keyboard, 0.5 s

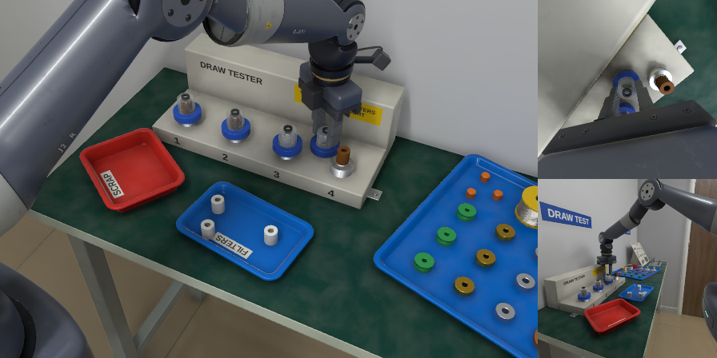R 100 651 755, 1 100 0, 53 0 -85, 31. Base. Camera 722, 0 71 70, 100 0 0

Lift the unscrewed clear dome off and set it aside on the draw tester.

> f4 x4
